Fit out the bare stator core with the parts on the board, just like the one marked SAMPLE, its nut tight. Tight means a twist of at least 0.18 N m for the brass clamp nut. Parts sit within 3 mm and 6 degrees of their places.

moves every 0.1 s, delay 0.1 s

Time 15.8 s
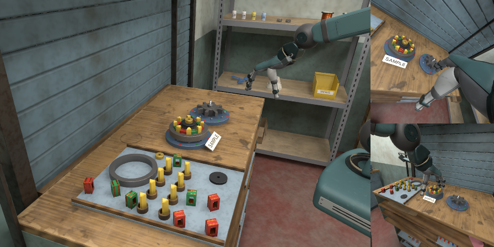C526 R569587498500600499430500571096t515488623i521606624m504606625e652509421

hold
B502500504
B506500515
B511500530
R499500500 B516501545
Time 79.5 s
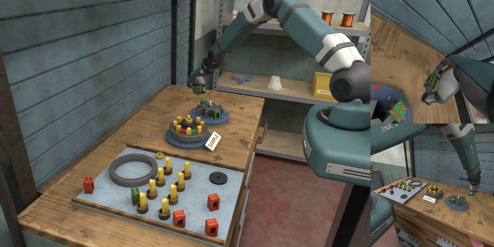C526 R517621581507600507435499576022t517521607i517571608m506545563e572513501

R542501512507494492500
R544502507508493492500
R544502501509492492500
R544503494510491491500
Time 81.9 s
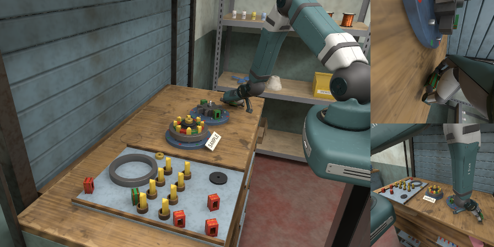C526 R559634579528569566408500539022t516521606i517572608m506545563e585513507

Rt502505499i501494499
Rt500502500i500498500
Rt500499500i500501500
Rt499497500i500503500
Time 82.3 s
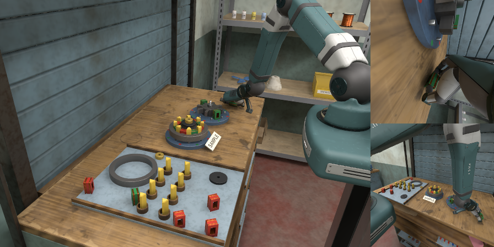C526 R559635579528570566408500539022t516521606i517572608m506545563e584513507

Rt498495501i500505500
Rt499491504i499508503m500499505
Rt500494503m500499506
Ri499503502m500500506
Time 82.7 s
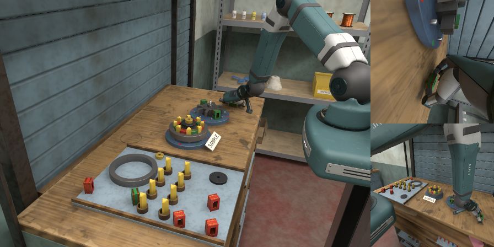C526 R559635579528570566408500539032t515515609i516579610m506544565e584513507

Rm500500506
Rm500500506
hold
hold
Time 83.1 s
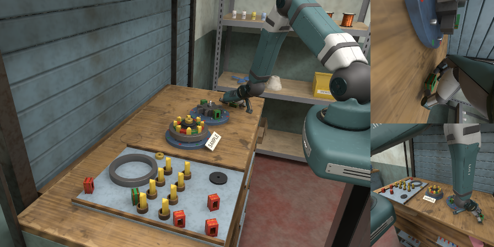C526 R559635579528570566408500539034t515513609i515580611m506544573e584513507

R500491500t501505497i501495497
R500482500498502502500
R500478500489508506500t501505497
R501479501481514511500t500504499i500497499
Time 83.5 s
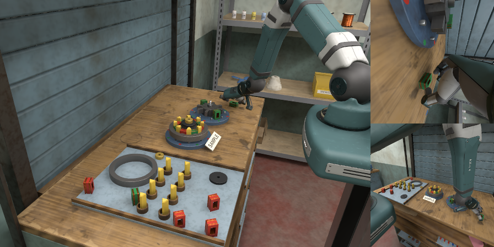C526 R559630579528572563409499541028t516517607i516576608m506544574e585510505

R501482502479520515500t500502499i500497499
R502487501479523517500t500505499i501494498m500500498
R504492501481526518500t500501500i500499500m500500501
R505496501483529519500t500504499i500496499m500500498
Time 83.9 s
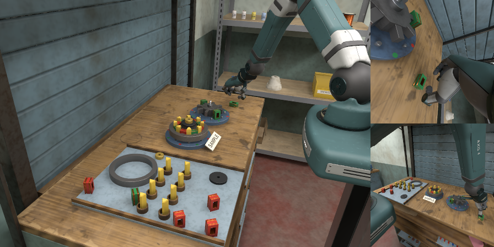C526 R560624578523593530426497567022t516521606i517572606m506544573e589502501

R505498501485530520500t500499500i499502501m500500501
R505499501487531520500i500502501
R505501501491531522500t500498501
R506503501494532523500
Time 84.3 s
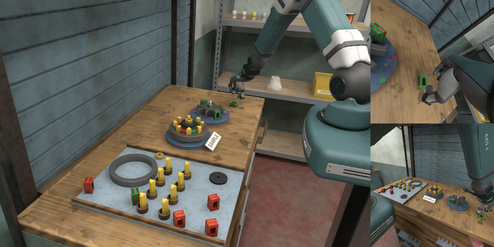C526 R561624577501600503464498593022t516521606i517573607m506544574e592501501

R506505500497531524500
R506505500499530525500
R505506500501529526500
R504506500503526527500
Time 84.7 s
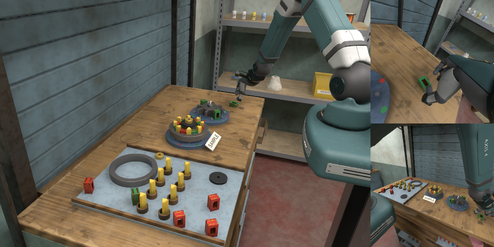C526 R562626578467594506510497599023t516520606i517573608m506544574e593502502

R502506499506522526500
R502506499509518525500
R501506499510515523500
R500504500508510518500
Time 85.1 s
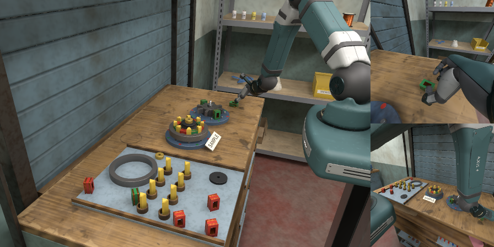C526 R562627578440574529541498591023t516520606i517573608m506544574e593507506

R500502500505505510500
R500501500502502504500
hold
hold
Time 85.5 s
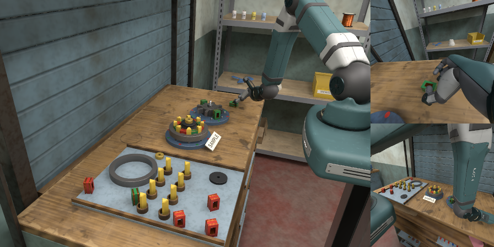C526 R561628578433564537547499588023t516520606i517573608m506544574e592512510

hold
R497506501
R493513502500499501500
R492515503
R494513502
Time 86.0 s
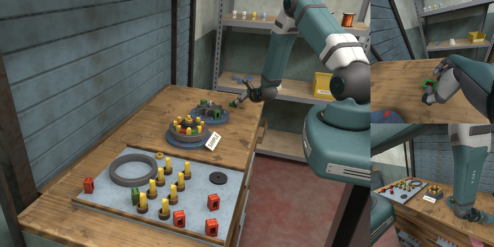C526 R560631579432564537547499588023t516520606i517573608m506544574e591515511

R496511502
R497510501499500501500
R498506501
R500502500500500500500
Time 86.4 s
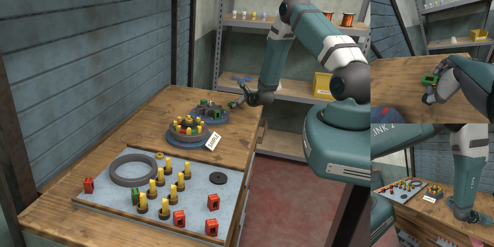C526 R558636580431563536546500589023t516520606i517573608m506544574e589520513

hold
hold
Rt501505500i500495500
hold
Ri500495500
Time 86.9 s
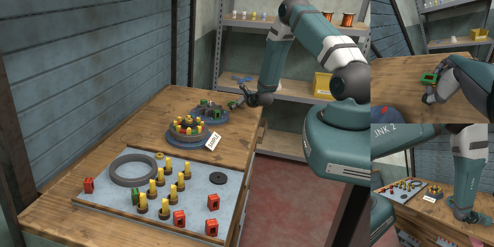C526 R558636580431563536546500589022t516521606i517573608m506544574e589520513

Ri501495500
Rt500502500i500495500
Ri500495500
Rt501503500i501495500
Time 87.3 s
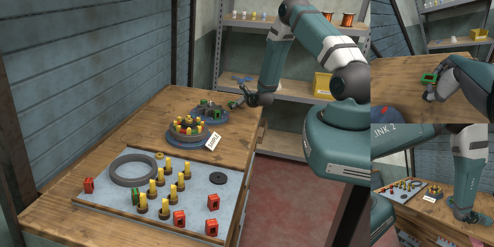C526 R558636580431563536546500589014t517526607i517566608m506544574e589520513

Rt500499499i500499499
Rt500502499i501497498m500500498
Rt500505498i501495497m500500497
Rt500507498i501494497
Rt501507497i501492497m500500497
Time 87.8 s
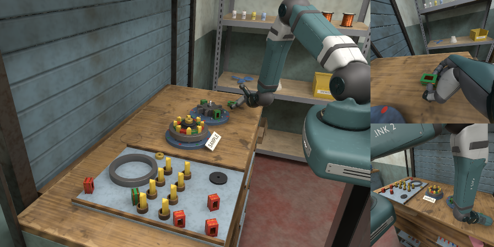C526 R558636580431563536546500589012t517527606i518564607m506544572e589520513

Rm500500497
Rm500500497
Rm500500497
R500499500
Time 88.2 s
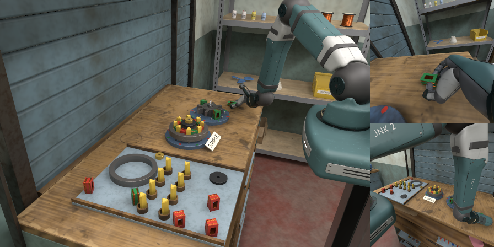C526 R558636580431563536546500589011t518528606i518564608m506544569e589520513

R500496500m500500497
R500493500
R500490500t499506497m500500497
R500487500
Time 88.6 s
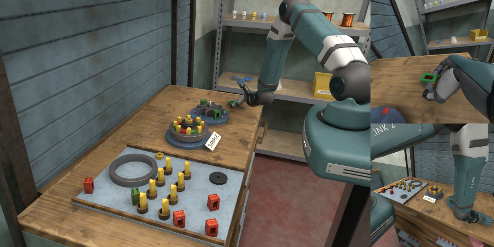C526 R558635580431563536546500589011t518528607i517564608m506544566e590519513

R500478500500499498500
R500471500500497494500m500501498
R499475500499493488500
R499483500498489482500
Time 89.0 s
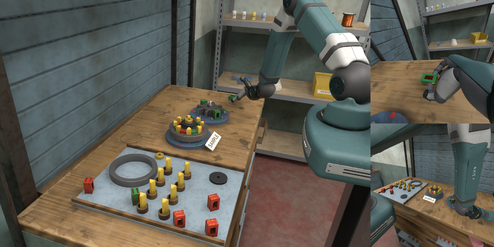C526 R558628580432565535545499589011t517528607i517565608m506544564e591511508

R498491501497486479500
R499496501497485478500
R499499500497484479500
R499499500497484480500
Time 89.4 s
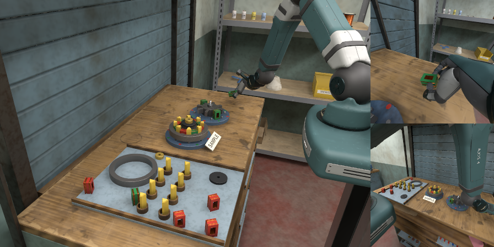C526 R558622579450584521526491596012t517528607i517565608m506545562e592504503

R499499500497483480500
R499499500497483481500
R498499501497482482500
R498499501498481482500
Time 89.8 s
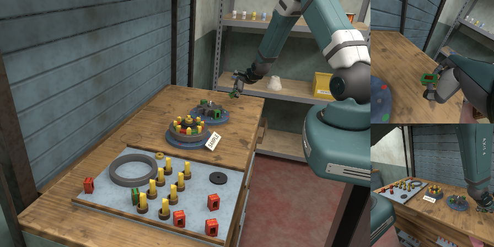C526 R559623579473596508498491600012t517528607i517565608m506545562e592501501

R499499500500480482500
R499500499503479483500
R499500499506478484500
R499500499509478485500
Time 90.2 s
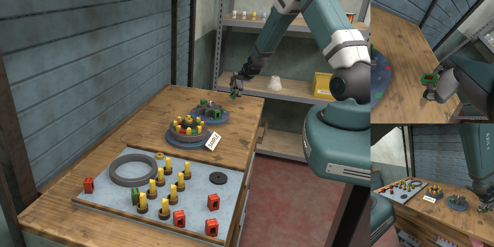C526 R559623579498600504467495594012t517528607i517565608m506545562e592501501

R499500499511479486500
R499500499511480486500
R499500499512481486500
R499500499513481486500
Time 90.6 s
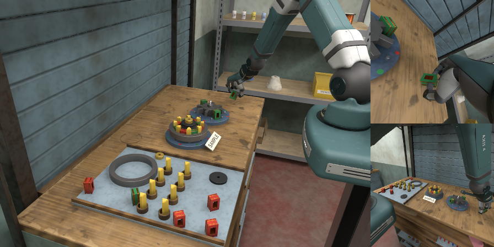C526 R560623579516597521439493579012t517528607i517565608m506545562e590501500

R499501499513481486500
R499503498512482485500
R500509499512484486500
R500515499511486488500
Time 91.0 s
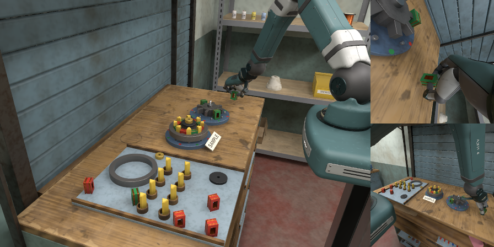C526 R560623580526586544418495557012t517528607i517565608m506545562e589502500

R500518500506492493500
R500517500502497497500
R500511500
hold
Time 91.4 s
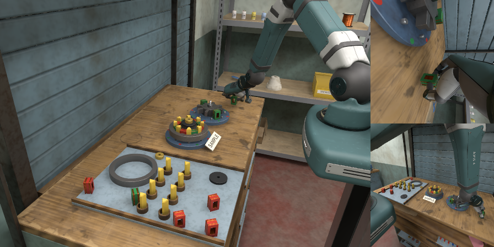C526 R560629580529577556411500546012t517528607i517565608m506545562e587507504

hold
hold
R499500501504500502500
R499501502507500503500
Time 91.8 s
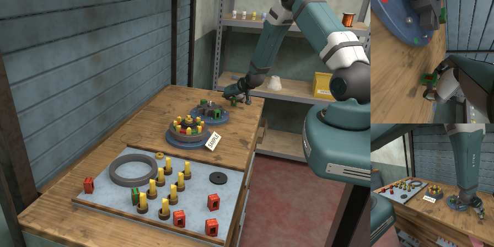C526 R560630580529577556411500546012t517528607i517565608m506545562e587508504

R499503501505500503500
R500504501502500501500
R500504500501500500500
R500504500
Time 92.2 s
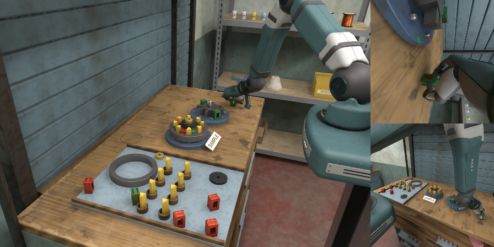C526 R560632581527574562411494546012t517528607i517565608m506545562e586510506

R500504499
R500505500
hold
hold
